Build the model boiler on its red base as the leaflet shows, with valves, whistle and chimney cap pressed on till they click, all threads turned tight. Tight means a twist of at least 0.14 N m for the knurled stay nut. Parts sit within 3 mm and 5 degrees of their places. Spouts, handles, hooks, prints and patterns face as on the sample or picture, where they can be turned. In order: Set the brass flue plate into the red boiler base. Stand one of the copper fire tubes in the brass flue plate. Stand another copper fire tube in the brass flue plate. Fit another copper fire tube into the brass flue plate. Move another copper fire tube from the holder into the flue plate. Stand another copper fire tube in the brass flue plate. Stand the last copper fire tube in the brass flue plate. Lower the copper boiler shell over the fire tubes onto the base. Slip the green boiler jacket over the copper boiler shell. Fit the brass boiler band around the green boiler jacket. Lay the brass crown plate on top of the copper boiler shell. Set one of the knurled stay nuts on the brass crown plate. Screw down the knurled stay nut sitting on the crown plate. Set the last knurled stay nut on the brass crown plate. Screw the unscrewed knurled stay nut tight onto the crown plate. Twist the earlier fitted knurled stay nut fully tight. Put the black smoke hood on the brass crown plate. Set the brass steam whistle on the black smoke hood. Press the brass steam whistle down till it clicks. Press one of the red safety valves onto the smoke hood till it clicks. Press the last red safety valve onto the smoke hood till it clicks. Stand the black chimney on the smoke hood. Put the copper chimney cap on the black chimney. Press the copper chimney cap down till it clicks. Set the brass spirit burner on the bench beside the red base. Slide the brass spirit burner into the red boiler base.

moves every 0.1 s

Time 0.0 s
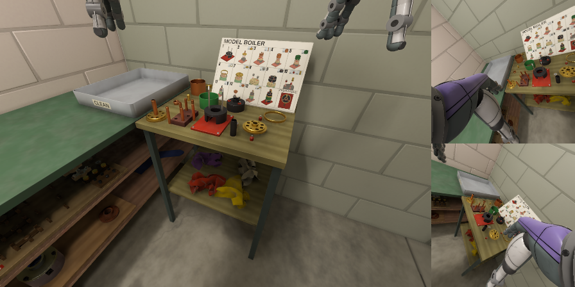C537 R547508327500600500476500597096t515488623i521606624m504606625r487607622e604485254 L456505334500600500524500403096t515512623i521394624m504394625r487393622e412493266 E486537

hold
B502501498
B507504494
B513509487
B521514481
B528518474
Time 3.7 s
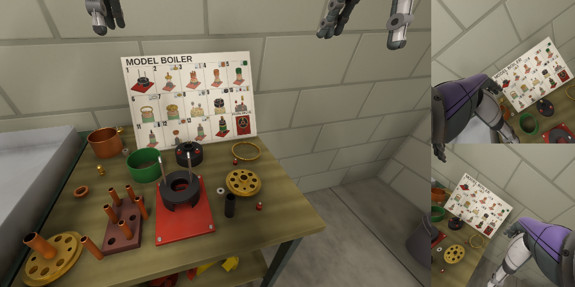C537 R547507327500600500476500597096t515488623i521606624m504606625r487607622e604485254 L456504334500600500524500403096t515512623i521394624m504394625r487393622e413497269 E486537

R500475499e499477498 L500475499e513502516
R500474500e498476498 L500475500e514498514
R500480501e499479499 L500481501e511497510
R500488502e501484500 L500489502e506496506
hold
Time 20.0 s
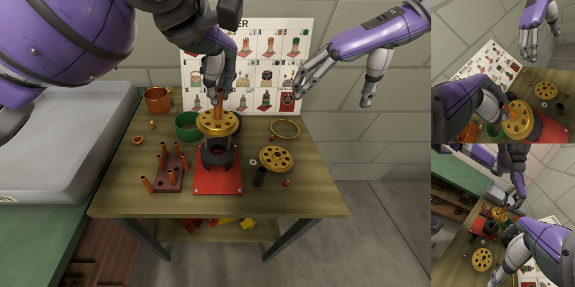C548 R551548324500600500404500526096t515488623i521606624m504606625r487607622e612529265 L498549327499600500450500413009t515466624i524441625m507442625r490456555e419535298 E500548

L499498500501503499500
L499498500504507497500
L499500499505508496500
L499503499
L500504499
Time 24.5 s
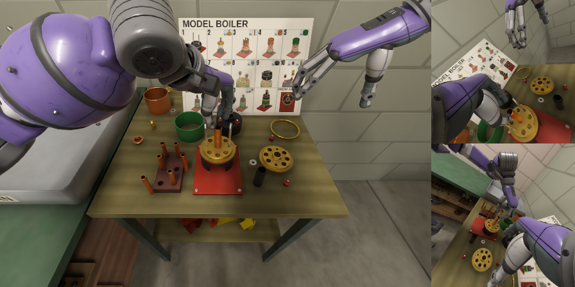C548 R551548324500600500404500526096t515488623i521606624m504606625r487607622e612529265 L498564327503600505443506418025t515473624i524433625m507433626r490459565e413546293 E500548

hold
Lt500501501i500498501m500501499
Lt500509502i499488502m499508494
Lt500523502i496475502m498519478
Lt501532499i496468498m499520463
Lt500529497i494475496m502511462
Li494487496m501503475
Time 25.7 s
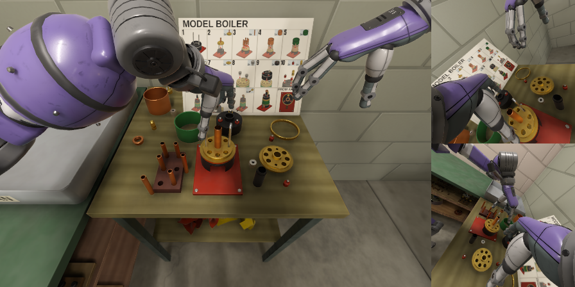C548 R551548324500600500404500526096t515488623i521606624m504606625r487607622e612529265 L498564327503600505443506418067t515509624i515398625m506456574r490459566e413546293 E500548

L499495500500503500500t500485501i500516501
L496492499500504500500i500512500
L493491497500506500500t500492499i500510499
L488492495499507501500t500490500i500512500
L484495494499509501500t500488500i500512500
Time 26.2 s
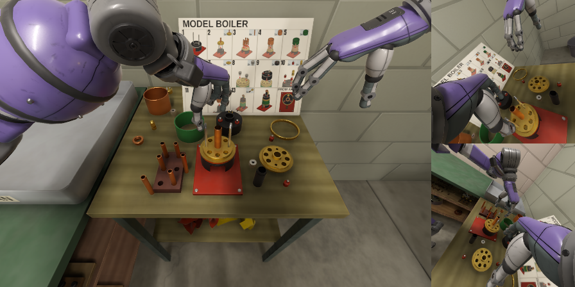C548 R551548324500600500404500526096t515488623i521606624m504606625r487607622e612529265 L494560326503600504435505424036t515490625i515421625m506456574r490459566e410544292 E500548

L481498493499509501500t500489500i500512500
L480500492499510500500t500491500i500512500
L481500492499510501500t500491500i500505500e479498486
L481502492499510501500t500490500i500505500
L482505493499510501500t500498499i500505499
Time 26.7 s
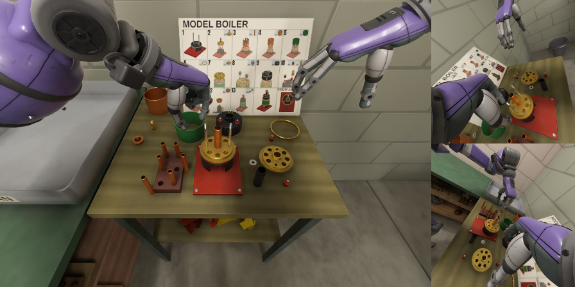C548 R551548324500600500404500526096t515488623i521606624m504606625r487607622e612530265 L484560322502600502423503436015t515474625i515433625m506456574r490459566e400544286 E500548

L483509493499510500500t500499500i500501500
L485512494500509501500t500499500i500501500
L488516495499509501500t501491498i501507498m500500499r500500499
L491518497499510501500t500497500i500501500m501500500r500500501
L494519498499510501500t500496499i500503499r500501500
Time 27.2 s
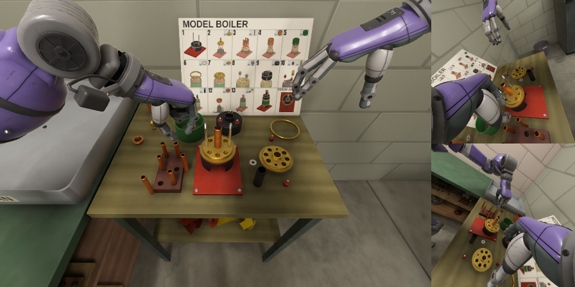C548 R551548324500600500404500526096t515488623i521606624m504606625r487607622e612530265 L478568319501600501413502451008t516470624i516437625m507456574r490460566e394547279 E500548

L496520498500509501500t499503501i499497501m500500501r500500501
L498518499500508501500t500497500i500502500m499500500
L498517500499508501500t499501501i499497501
L499515500499507500500t500501500
L500513500500506500500
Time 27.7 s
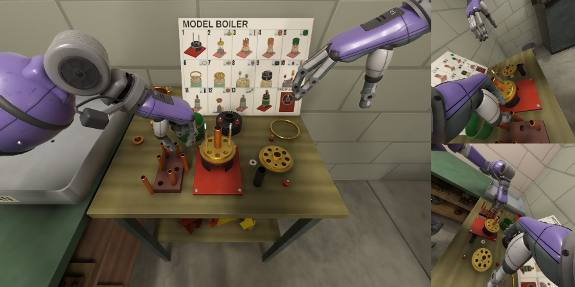C548 R551548324500600500404500526096t515488623i521606624m504606625r487607622e612529265 L477576319501600500407501463010t515471624i515435625m506456574r490460566e393551277 E500548

L500510500500504500500t500501500
L500508500
L500505500500501500500
L500503500
hold
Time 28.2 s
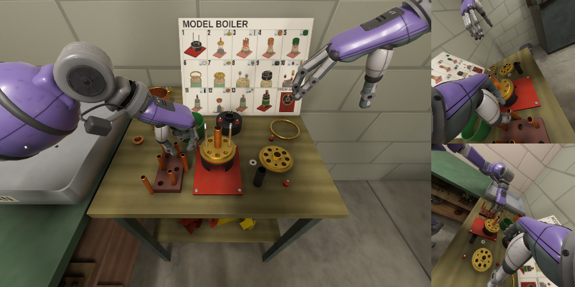C548 R551548324500600500404500526096t515488623i521606624m504606625r487607622e612529265 L477580319500600500406500466011t515471624i515435625m506456574r490460566e393553276 E500548

hold
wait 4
L500505500
L500511500
L499513500500499501500
L499511500
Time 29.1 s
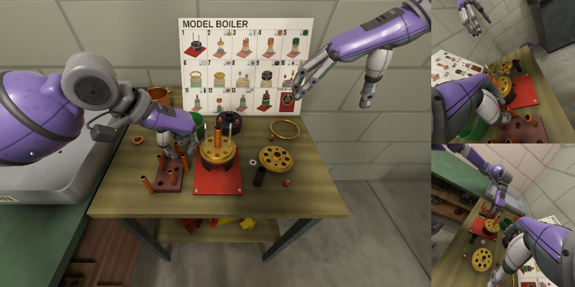C548 R551548324500600500404500526096t515488623i521606624m504606625r487607622e612529265 L477583319500600500406500465011t515471624i515435625m506456574r490460566e393554275 E500548

hold
Lt500497500i500503500
L500500500500501500500t500495500i500505500
Lt500495500i501505500
Lt500496500i501506500
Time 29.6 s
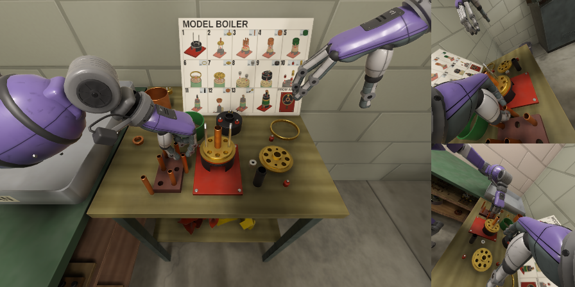C548 R551548324500600500404500526096t515488623i521606624m504606625r487607622e612529265 L477584319499600500406499466003t515467624i516440626m506456574r490460566e393555275 E500548

Lt500496500i501505500
Lt500496500i500506500
Lt500496499i500504499r500500499
Lt501492497i501508496m500500497r500500497
hold
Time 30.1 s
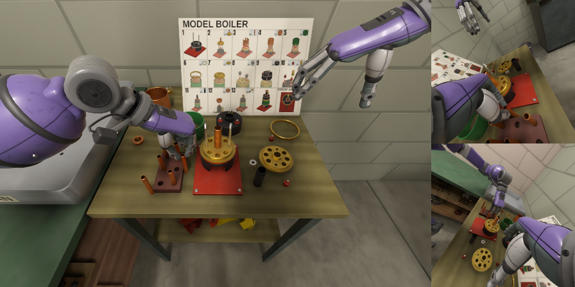C548 R551548324500600500404500526096t515488623i521606624m504606625r487607622e612530265 L477584319499600500406499466001t515465624i516443625m506456572r490459564e393555275 E500548

L500499500t501490497i502510497m500500497r500500497
L500491500m500500497r500500497
L501481501500501500500m500500497
L502473507500503500500m500500497r500500497
L503469514500506500500
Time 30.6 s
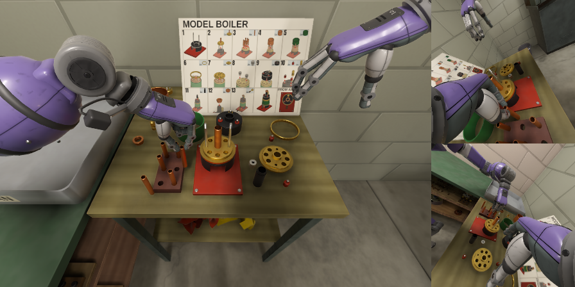C548 R551548324500600500404500526096t515488623i521606624m504606625r487607622e612529265 L477576321500600500405500469000t515465624i517443626m506456568r490459560e394552277 E500548

L505475524500511500500i501509497m500500497r500499497
L509484531500516500500e525489526
L515487531499519500500m500500497r500499498
L521483525500520500500
L526480514500519500500
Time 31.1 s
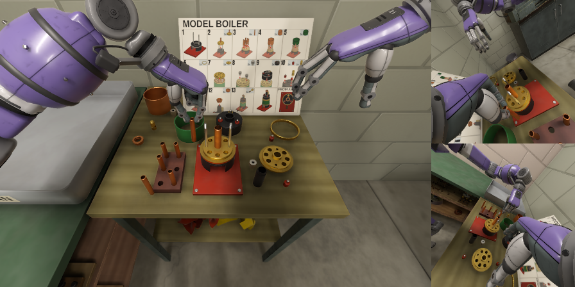C548 R551548324500600500404500526096t515488623i521606624m504606625r487607622e612529265 L484567334500600499400500498000t515465624i516443626m506456564r490458557e408547290 E500548

L530479507501520500500
L533484501501519500500
L536492497500518500500
L532502496500511500500
L526508496500505500500
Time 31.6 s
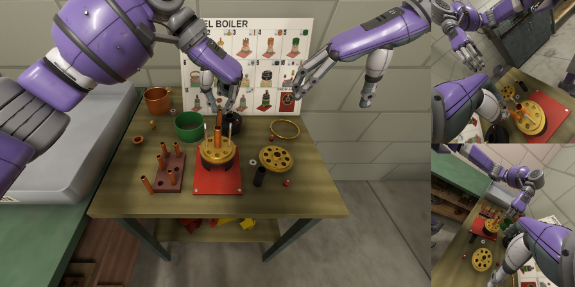C548 R551548324500600500404500526096t515488623i521606624m504606625r487607622e612529265 L500562334500600500403500525000t515465624i516443626m506456564r490458557e426542299 E500548

L514512497
L506513498
L501509500
hold
hold
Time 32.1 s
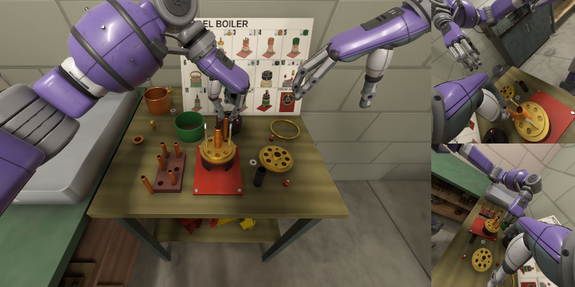C548 R551548324500600500404500526096t515488623i521606624m504606625r487607622e612529265 L503566333500600500403500526000t515465624i516443626m506456564r490458557e428545300 E500548

hold
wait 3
L500500499500500499500
L500500499500500498500
L500501499500500498500
L500503499
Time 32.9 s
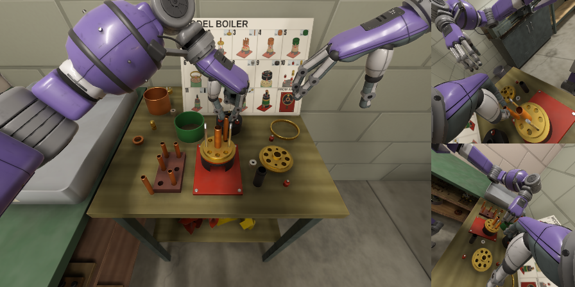C548 R551548324500600500404500526096t515488623i521606624m504606625r487607622e612529265 L503567333502600500403502526000t515465624i516443626m506456564r490458557e428545299 E500548

L500504499
L500505500
L500505500
L500505500
L500504500
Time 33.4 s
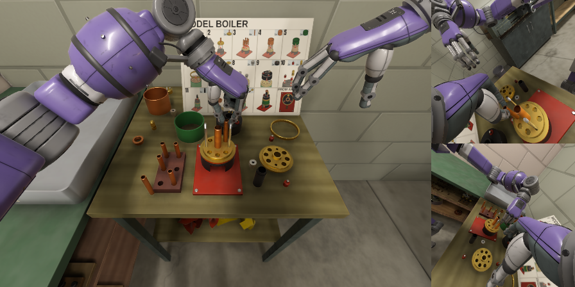C548 R551548324500600500404500526096t515488623i521606624m504606625r487607622e612529265 L503569333502600500403502526000t515465624i516443626m506456564r490458557e427547299 E500548

L500504500
L500504500
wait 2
Lt501493499i501507498m500499500r500499500
Lt500498499i500502499m500499500
Lt500501500i500499500m500501500r500501500
Lt500501500i500499500m500501500r500501500
Lt500502500i500498500
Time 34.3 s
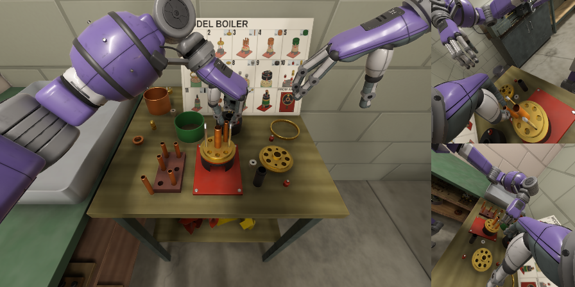C548 R551548324500600500404500526096t515488623i521606624m504606625r487607622e612529265 L503570333502600500403502526003t515467625i516441626m506456564r490458557e427548299 E500548

Lt500502500i500498500
Lt500503500i499497500
Lt500502500i499496500m500500502r500501503
Lt501500500i499498500m500502504r500501505
Lm500500507r500501506
L500499500t500499500m500500505r500500505
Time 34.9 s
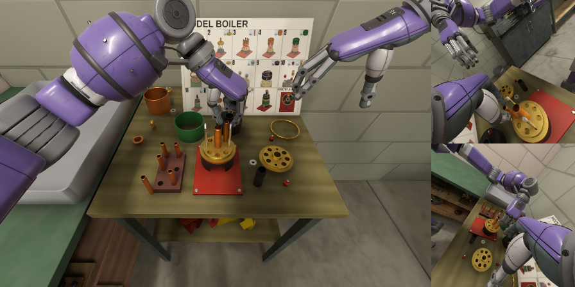C548 R551548324500600500404500526096t515488623i521606624m504606625r487607622e612529265 L503570333502600500403502526006t515469625i515437626m506457568r490460562e427548299 E500548

L500492500m500500503r500500504
L500483500500499500500t500501500i500499500m500500502e499489502
L497474498500495500500t500503500i500498500m500500502e494485501
L493472494500492500500m500500502e488486499
L485480488500491500500m500499502
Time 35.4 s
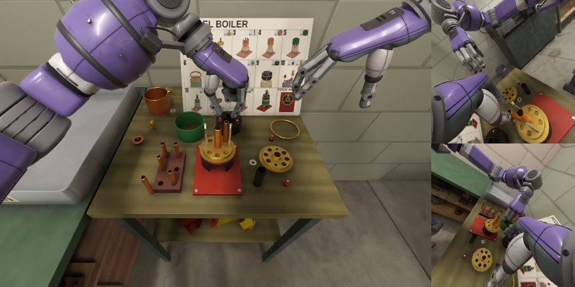C548 R551548324500600500404500526096t515488623i521606624m504606625r487607622e612529265 L502561332502600500402502520009t515471625i515436626m506457573r490460566e425543299 E500548

L478493483500490500500
L470509478500488500500
L466520473500486501500i500500499
L464526471499485501500
L464527471499485500500
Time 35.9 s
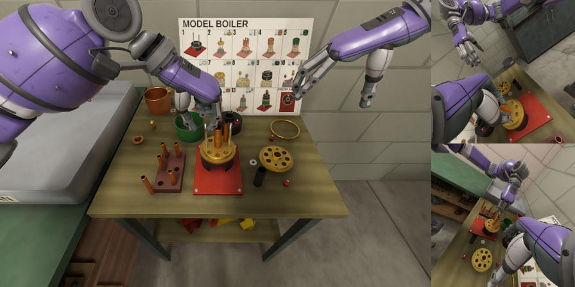C548 R551548324500600500404500526096t515488623i521606624m504606625r487607622e612529265 L488566320501600501400501498010t515471625i515436625m506456574r490460566e405548288 E500548

L466526473499486500500
L469523476500487501500
L475519480500489501500
L481515485499492500500
L487513490499495500500
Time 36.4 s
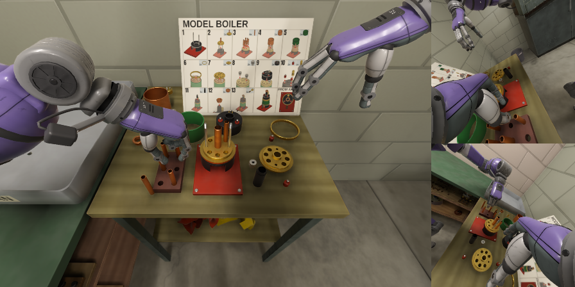C548 R551548324500600500404500526096t515488623i521606624m504606625r487607622e612529265 L473577309500600501403501477010t515471625i515436625m506456574r490460566e388551271 E500548

L492510494499497501500e491497489
L497506498
L499502500500500500500
L500500500
hold
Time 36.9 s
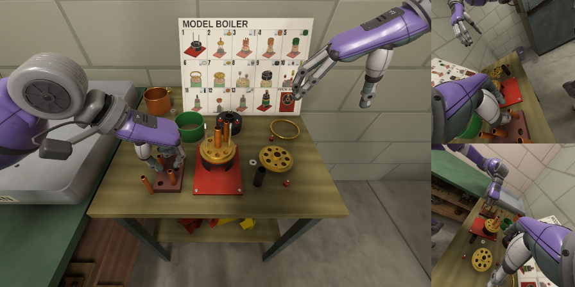C548 R551548324500600500404500526096t515488623i521606624m504606625r487607622e612529265 L471579307500600500403500474010t515471625i515436625m506456574r490460566e386551267 E500548

hold
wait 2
L500506500
L500512500
L500513500
L500511500
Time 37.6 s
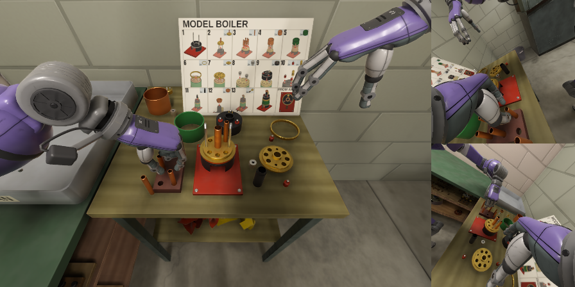C548 R551548324500600500404500526096t515488623i521606624m504606625r487607622e612529265 L471583307500600500403500474010t515471625i515436625m506456574r490460566e386552267 E500548

hold
L500502500t500496500i500501500
Lt500494500i500503501
L500500500500501500500
Lt500495500i500505500
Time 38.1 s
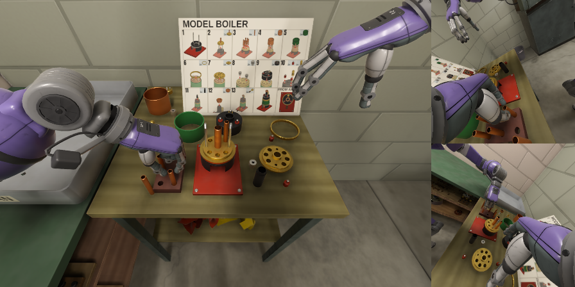C548 R551548324500600500404500526096t515488623i521606624m504606625r487607622e612529265 L471584307500600500403500475004t515466625i515438626m506456574r490460566e386553266 E500548

Lt500495500i501507500
Lt500495500i501507500
Lt500497499i500504499
Lt501492497i501508497m500500497r500500498
Lt501491496i501508496r500500497
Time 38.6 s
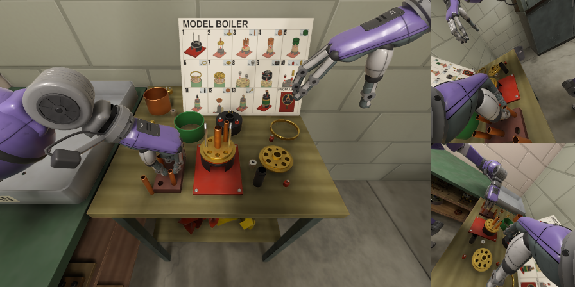C548 R551548324500600500404500526096t515488623i521606624m504606625r487607622e612529265 L471584307500600500403500475000t515464625i516442626m506456574r490460565e386553266 E500548

L500499500t501489497i502510497m500500497r500500497
L500490500m500500497r500500497
L501480501m500500497r500500497
L503472508m500500497
L507471517m500500497r500499497
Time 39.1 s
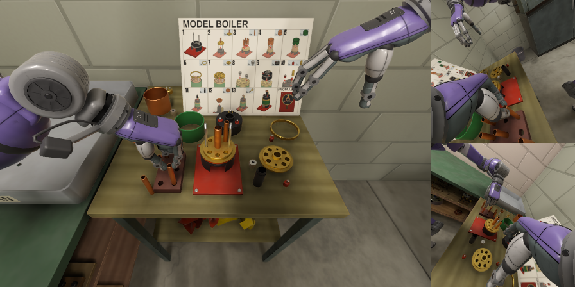C548 R551548324500600500404500526096t515488623i521606624m504606625r487607622e612529265 L471578308500600500403500475000t515463625i516441626m506456569r490460560e387551269 E500548

L513475531
L518482540500499500500m500500497r500499498
L520485539500495500500
L520484533500491500500m500499497r500499499
L521482528500486500500
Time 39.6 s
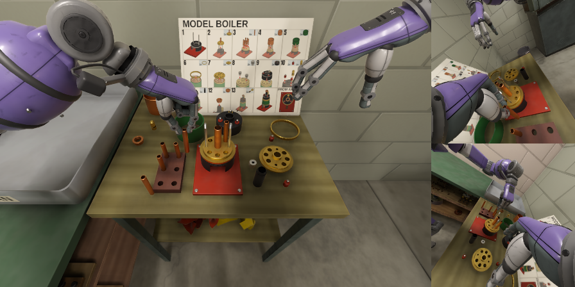C548 R551548324500600500404500526096t515488623i521606624m504606625r487607622e612529265 L480567325500600499405500469000t515463625i516441626m506455564r490458557e399548284 E500548

L522483524501483500500
L527487520501485500500e523487519
L532491516501490500500
L531499509500495500500
L526507504
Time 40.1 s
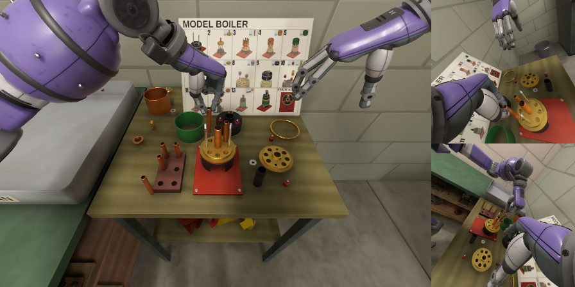C548 R551548324500600500404500526096t515488623i521606624m504606625r487607622e612529265 L494562335500600499413499450000t515463625i516441626m506455563r490457557e412543293 E500548

L516512501
L506513500501500500500
L500509499
hold
L500500500
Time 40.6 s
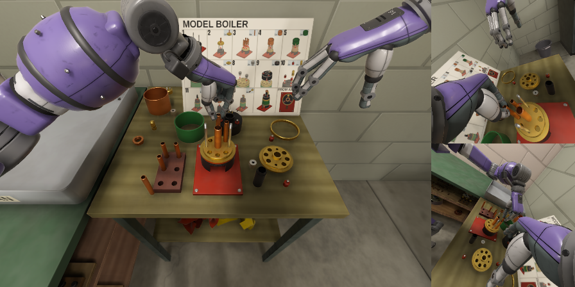C548 R551548324500600500404500526096t515488623i521606624m504606625r487607622e612530265 L498567335500600500413500450000t515463625i516441626m506455563r490457557e415546294 E500548

hold
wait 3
L499500500501500499500
L498500499502500497500
L498501499502500496500t502490497
L499503499
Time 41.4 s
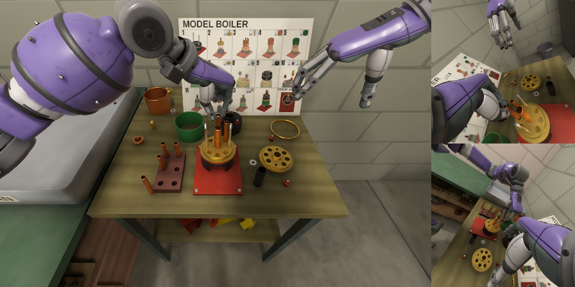C548 R551548324500600500404500526096t515488623i521606624m504606625r487607622e612530265 L498567335504600502414504450000t515463625i516441626m506455563r490457557e413547293 E500548

L500505500
L500505500
L500505500
L500505500
L500505500
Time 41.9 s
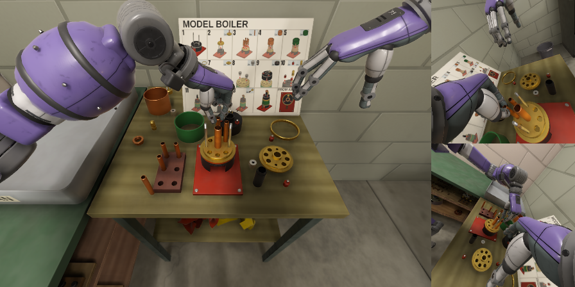C548 R551548324500600500404500526096t515488623i521606624m504606625r487607622e612530265 L498569335504600502414504450000t516463625i516441626m506455563r490457557e412549292 E500548

L500505500
hold
hold
L500501500
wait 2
Lt501495499i500505499
Lt500501500i500501500
Li500499500
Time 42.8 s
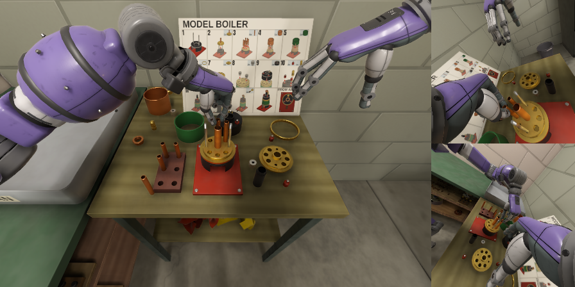C548 R551548324500600500404500526096t515488623i521606624m504606625r487607622e612530265 L498570335504600502414504450002t515465625i516441627m506455563r490457557e412549292 E500548

Lt500502500i500499500
Lt500502500i500498500
Lt500503500i500497500
Lt500504499i499496499m500502503r500501503
Lt500502499i499498499m500501503r500501505
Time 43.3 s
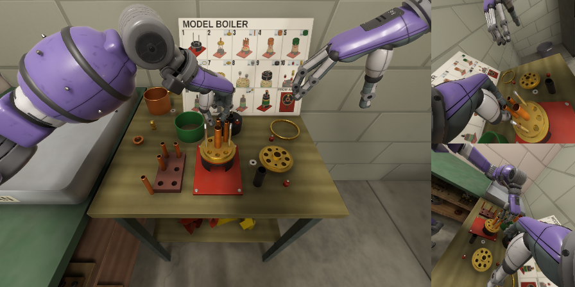C548 R551548324500600500404500526096t515488623i521606624m504606625r487607622e612529265 L498571335504600502414504450007t515468624i516437626m507456565r490458559e412549292 E500548

Lm500501507r500501505
Li500501500m500500505r500501505
L500495500r500501504
L499487500m500500502
L493483498500501500500t500503500i500498499m500500502
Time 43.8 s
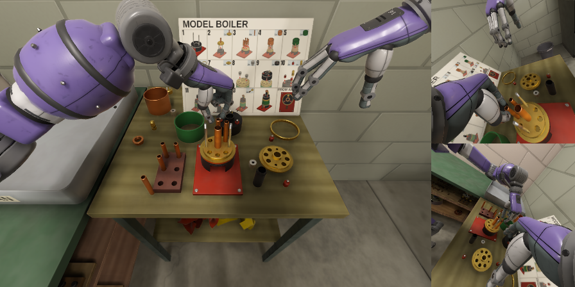C548 R551548324500600500404500526096t515488623i521606624m504606625r487607622e612529265 L497567335504600502413505450007t515469624i515437626m507457571r490460565e412548292 E500548

L483486496499502501500m500500502r500500501
L470494493499504501500m500500502
L458503490500505501500m500500502
L450510487500506501500
L446513485499506502500e460501466
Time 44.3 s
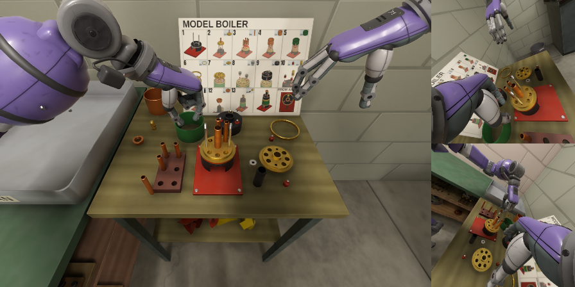C548 R551548324500600500404500526096t515488623i521606624m504606625r487607622e612530265 L478567330502600502410503457010t515471624i515435625m507456574r490460566e400548284 E500548

L451514484499506502500e464498466
L459516483499505501500
L472518481499505501500
L485519479499504501500
L495518482499503501500
